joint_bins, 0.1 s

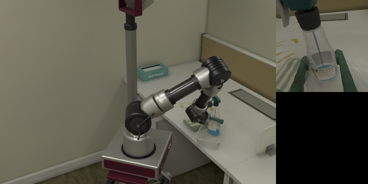R joints -19 53 34 137 -4 -56 147, 353 448 107, 36 76 -54, 91 -42 0, 69. Torso joints 173. Camera 453 -1196 1142, -29 84 -47, 95 31 -3

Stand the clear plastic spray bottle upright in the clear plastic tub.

128 129 128 128 128 128 128 255 128
